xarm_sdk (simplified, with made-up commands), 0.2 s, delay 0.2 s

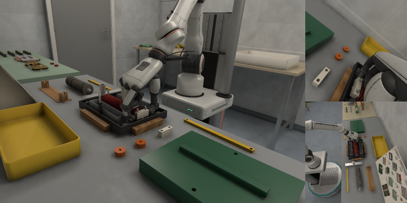R 607 209 852, 2 -1 -100, 100 1 2, 36, tips 21 27 163, 22 106 164, 9 63 98, -14 58 88, -31 57 79. Camera 1016 686 1145, -65 -67 -35, -73 68 4
arm.set_servo_cartesian([607.3, 209.1, 852.3, 178.9, 0.8, 90.5])
arm.set_gripper_position(223)
arm.move_thumb(20.7, 27.2, 162.5)
arm.move_index(21.6, 105.6, 164.2)
arm.move_middle(8.8, 63.0, 98.1)
arm.move_ring(-14.5, 57.9, 88.3)
arm.move_little(-31.3, 57.0, 79.2)

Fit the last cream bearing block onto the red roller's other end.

arm.set_servo_cartesian([605.5, 218.8, 903.2, 178.9, 2.6, 90.5])
arm.set_gripper_position(220)
arm.move_thumb(21.7, 27.3, 162.7)
arm.move_index(21.6, 105.8, 164.1)
arm.move_middle(8.8, 61.9, 104.8)
arm.move_ring(-14.4, 57.7, 92.5)
arm.move_little(-30.4, 56.6, 82.2)
